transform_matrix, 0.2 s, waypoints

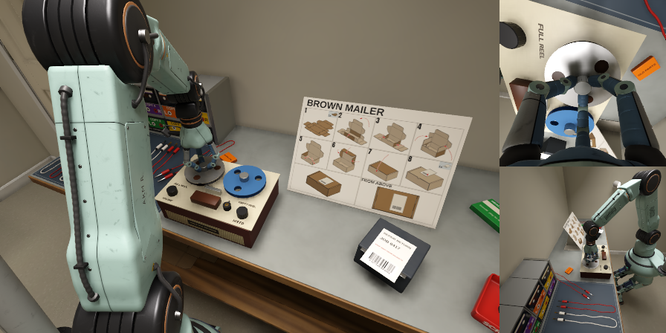R 406 141 945, -1 0 -100, 93 -37 -1, 21, tips 0 -18 146, 16 9 146, -16 10 146. Base. Camera -108 -242 1454, 69 31 -65, 33 -94 -8
matrix: 0.365 0.931 -0.012 0.406 0.931 -0.365 -0.005 0.141 -0.009 -0.010 -1.000 0.945; gripper: 0.021; thumb: 0.000 -0.018 0.146; index: 0.016 0.009 0.146; middle: -0.016 0.010 0.146
base: 0.000 0.000 0.000

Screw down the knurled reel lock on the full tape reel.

matrix: 0.748 0.664 -0.006 0.407 0.664 -0.748 -0.003 0.140 -0.006 -0.001 -1.000 0.946; gripper: 0.006; thumb: 0.000 0.002 0.136; index: -0.009 -0.003 0.130; middle: 0.008 -0.005 0.130
